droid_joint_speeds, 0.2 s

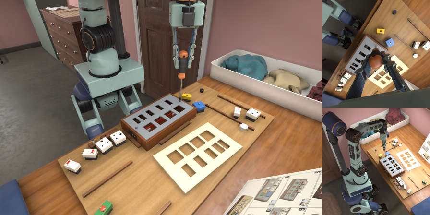R joints -20 1 9 114 0 65 -121, 356 181 1019, 0 0 -100, 50 86 0, 30. Torso joints 282. Base. Camera 802 -225 1278, -65 45 -61, 58 82 -1

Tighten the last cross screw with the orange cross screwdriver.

[-0.01, -0.01, -0.02, 0.01, -0.01, 0.00, 2.13, 0.85, 0.000, 0.000, 0.000, 0.00]
